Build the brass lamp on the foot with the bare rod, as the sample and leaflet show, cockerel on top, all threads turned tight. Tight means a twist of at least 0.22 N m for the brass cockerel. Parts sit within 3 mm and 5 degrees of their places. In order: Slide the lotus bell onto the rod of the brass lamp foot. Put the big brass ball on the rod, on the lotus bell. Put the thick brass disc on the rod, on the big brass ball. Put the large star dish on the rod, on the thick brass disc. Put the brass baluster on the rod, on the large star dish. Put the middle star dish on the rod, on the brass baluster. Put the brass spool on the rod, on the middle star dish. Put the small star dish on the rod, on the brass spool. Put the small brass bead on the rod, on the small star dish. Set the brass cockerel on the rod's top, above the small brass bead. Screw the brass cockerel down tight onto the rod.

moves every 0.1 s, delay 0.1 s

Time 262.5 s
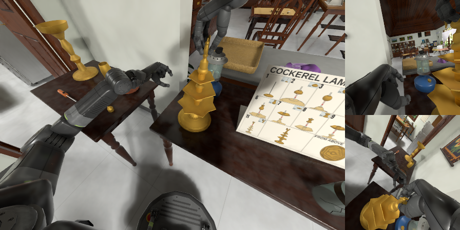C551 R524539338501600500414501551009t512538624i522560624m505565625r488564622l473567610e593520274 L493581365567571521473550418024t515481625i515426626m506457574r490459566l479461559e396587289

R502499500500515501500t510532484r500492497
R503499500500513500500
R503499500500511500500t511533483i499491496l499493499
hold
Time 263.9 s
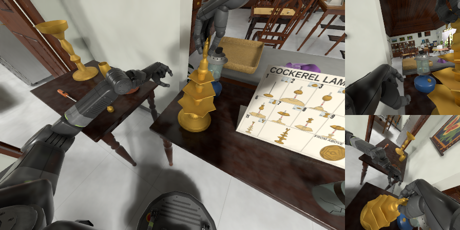C551 R524539338501600500426501567014t512535625i522561625m505568625r488569623l475573610e594517271 L493581365567571521473550418024t515481625i515426626m506457574r490459566l479461559e396587289

Rt502483500i500519500m500514500r500507499l497510499
Rt502480500i499522500m499517500r500515499l496516499
Rt501481500i499519501m499517500r500516500l499513499
Rt501482500i500516501m499517500r500518500l500511498
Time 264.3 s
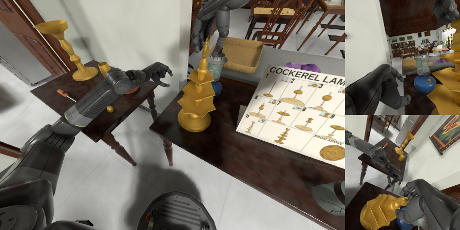C551 R524539338501600500427501568046t514519625i521579625m505582625r488579622l472585609e594517271 L493581365567571521473550418024t515481625i515426626m506457574r490459566l479461559e396587289

Rt501483500i500514501m500515500r500514500l501510496
Ri500507500m500508500l500507497
Ri500501499m500502499r500503500l500503499
Rm500497499r500499500
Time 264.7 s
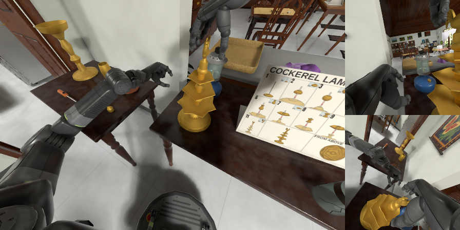C551 R524539338501600500427501568087t515498625i521598626m504601626r488598622l473598606e594517271 L493581365567571521473550418024t515481625i515426626m506457574r490459566l479461559e396587289

Rm500496500
hold
hold
R501487499e496493498
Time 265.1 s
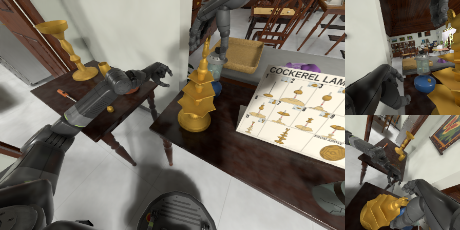C551 R524539338501600500427501568086t515496625i521596625m504597625r488597622l473598606e594517271 L493581365567571521473550418024t515481625i515426626m506457574r490459566l479461559e396587289

R501474498e491487498
R499460497e486483497
R496458493e484483497
R487466478e490482493
